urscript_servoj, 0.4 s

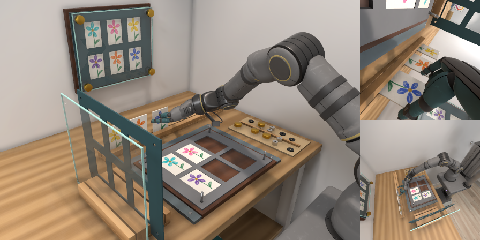R joints -5 48 -23 88 -68 -59 -21, 671 13 76, 90 0 -44, 0 100 0, 54, tips 12 -6 104, 12 85 105, 5 36 62. Torso joints 531. Base. Camera 7 580 511, 64 -62 -45, -68 -73 2
servoj([-0.0896, 0.8431, -0.4015, 1.5374, -1.1849, -1.0368, -0.3597])
rq_move(85)
set_thumb([0.012, -0.006, 0.104])
set_index([0.012, 0.085, 0.105])
set_middle([0.005, 0.036, 0.062])
set_torso([0.531])
set_base([0.000, 0.000, 0.0000])

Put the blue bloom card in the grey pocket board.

servoj([-0.0772, 0.9115, -0.3922, 1.4379, -1.1856, -1.0217, -0.3255])
rq_move(86)
set_middle([0.005, 0.036, 0.061])
set_base([0.000, 0.000, 0.0004])
